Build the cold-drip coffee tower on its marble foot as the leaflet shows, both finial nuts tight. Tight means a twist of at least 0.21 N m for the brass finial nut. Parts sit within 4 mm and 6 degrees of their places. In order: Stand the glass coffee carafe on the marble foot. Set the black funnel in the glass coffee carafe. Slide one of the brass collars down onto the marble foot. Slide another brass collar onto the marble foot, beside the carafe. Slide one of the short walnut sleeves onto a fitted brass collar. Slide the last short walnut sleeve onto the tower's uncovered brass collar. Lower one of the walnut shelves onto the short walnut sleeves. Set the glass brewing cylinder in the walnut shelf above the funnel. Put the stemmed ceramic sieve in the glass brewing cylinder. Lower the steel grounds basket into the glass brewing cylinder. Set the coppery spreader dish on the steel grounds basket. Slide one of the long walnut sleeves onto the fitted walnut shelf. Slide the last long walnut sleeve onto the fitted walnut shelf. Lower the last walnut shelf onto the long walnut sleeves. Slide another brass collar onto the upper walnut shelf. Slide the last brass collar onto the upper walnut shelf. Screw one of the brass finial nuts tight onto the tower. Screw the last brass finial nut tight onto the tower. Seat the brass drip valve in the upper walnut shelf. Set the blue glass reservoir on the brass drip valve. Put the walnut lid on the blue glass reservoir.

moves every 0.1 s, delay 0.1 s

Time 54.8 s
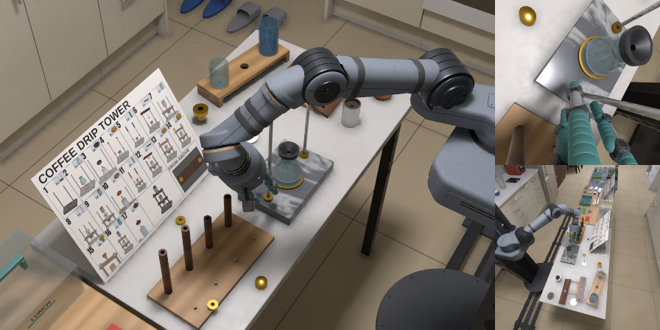C548 R510825519530589535558454567040e536728507

R484472488493500506500
R481479487489500509500
R479483488487500511500
R479484487486500512500
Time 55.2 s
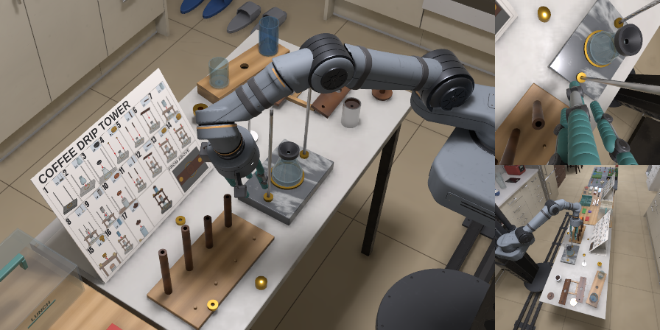C548 R503813513522594526561466571040e539719509

R479484487486500512500
R480485488487500511500
R484489491490500508500
R490493494493501505500
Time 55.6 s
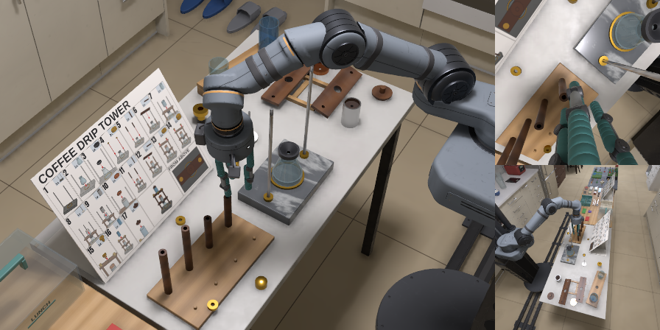C548 R494806508505600507565492576040e544711517

R495496497496501503500e505499508
hold
hold
hold
